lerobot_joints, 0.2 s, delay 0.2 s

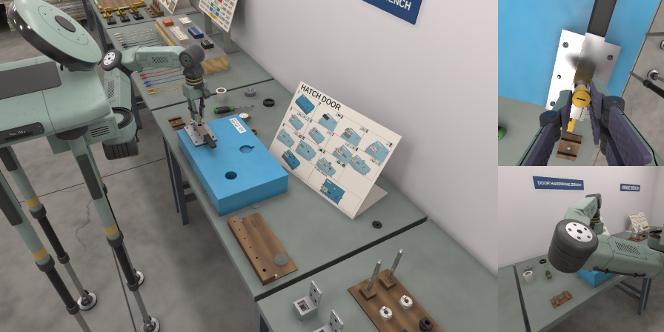R joints -79 108 59 125 57 103 20, 542 58 190, 0 0 -100, -97 -25 0, 20. Torso joints 608. Base. Camera 149 -1147 1042, 34 66 -67, 89 -46 0
{"j1.pos": -79.1, "j2.pos": 107.9, "j3.pos": 58.6, "j4.pos": 125.3, "j5.pos": 56.8, "j6.pos": 103.1, "j7.pos": 20.4, "grip.pos": 16, "t1.pos": 608.4, "forward.pos": 0.0, "left.pos": 0.0, "turn_left.pos": 0.0}

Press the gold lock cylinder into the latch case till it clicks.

{"j1.pos": -78.9, "j2.pos": 107.6, "j3.pos": 59.6, "j4.pos": 125.8, "j5.pos": 57.2, "j6.pos": 102.2, "j7.pos": 19.3, "grip.pos": 10, "t1.pos": 608.4, "forward.pos": 0.0, "left.pos": 0.0, "turn_left.pos": 0.0}
